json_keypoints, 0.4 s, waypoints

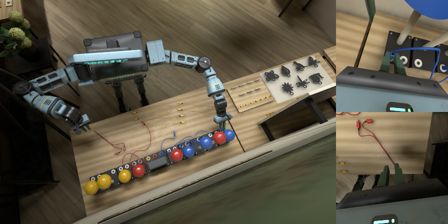R 421 -302 1002, 18 6 -98, 30 -95 -1, 16. L 604 637 874, 69 8 -72, 12 -99 0, 13. Base. Camera 848 85 2208, -33 13 -94, 24 97 5
{"right": {"points": [399.4, -309.2, 1120.3, 415.2, -284.8, 1002.5, 425.9, -319.0, 1002.3]}, "left": {"points": [521.5, 627.2, 960.7, 605.8, 621.0, 874.1, 601.9, 653.6, 874.1]}, "base": [0.0, 0.0, 0.000]}

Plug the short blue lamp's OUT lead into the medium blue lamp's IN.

{"right": {"points": [399.5, -309.3, 1120.6, 415.2, -284.9, 1002.8, 425.9, -319.1, 1002.6]}, "left": {"points": [522.0, 627.1, 949.2, 605.7, 627.2, 862.5, 603.3, 647.1, 862.6]}, "base": [0.0, -0.1, 0.000]}
